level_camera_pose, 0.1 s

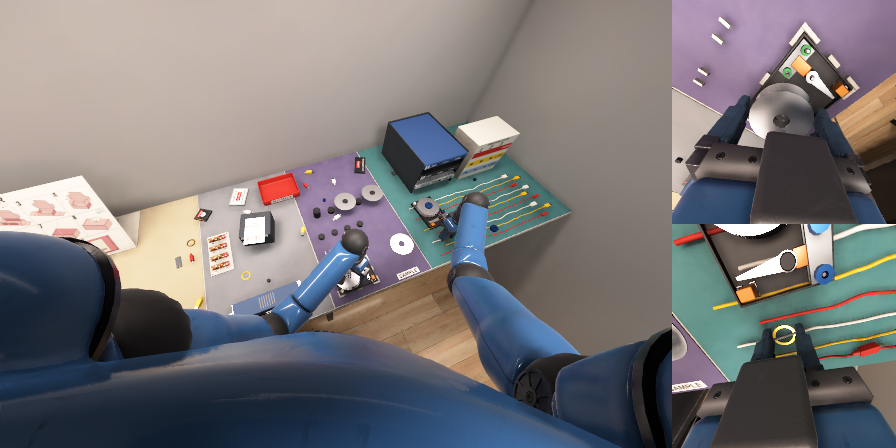R 456 809 444, 0 100 0, 95 0 33, 32. L 54 777 286, 0 100 0, 78 0 -62, 93. Base. Camera 821, 0 85 53, 100 0 0
R614702361500600500595500533032 L514694321500600500578500438093 B500500500

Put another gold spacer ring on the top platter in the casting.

R614703361500600500595500533022 L514694322500600500578500438084
